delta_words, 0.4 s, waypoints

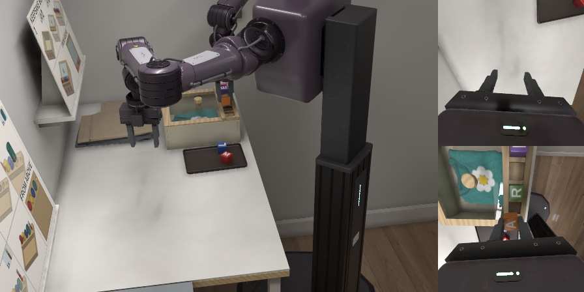R -26 940 1848, 0 100 -1, 97 0 23, 29. L -260 899 1504, 0 100 0, 99 0 -12, 58. Base. Camera 1096, -3 52 85, 100 5 0

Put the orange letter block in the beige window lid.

R right 8 down 16 away 16 cw 6 close 29 L right 0
